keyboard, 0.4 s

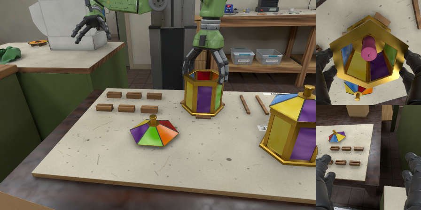R -294 155 940, 4 50 -86, -100 9 1, 126, tips 18 -74 147, 18 74 147, -18 74 147, -18 -74 147. L 150 255 675, -5 100 -7, 78 0 -62, 117, tips 18 67 147, 18 -66 147, -18 -66 147, -18 67 147. Base. Camera 395, -2 48 88, 100 4 0

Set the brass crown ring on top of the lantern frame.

L> f2 s1 x15 thumb 0 16 -1 index 0 -23 2 middle 0 -23 2 ring 0 23 2
